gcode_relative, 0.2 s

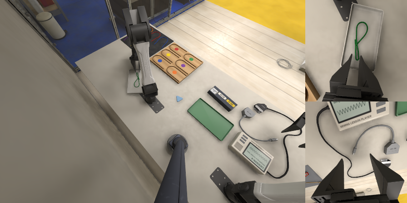R 401 -292 119, 0 3 -100, 2 100 3, 75. L 114 518 34, -29 -42 -86, -80 60 -2, 22. Camera -122 48 623, 26 34 -90, 79 -62 0

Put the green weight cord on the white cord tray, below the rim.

T2 G91 G1 X-0.1 Y-2.0 Z3.5 A-0.4 B0.0 C0.1 S40.6
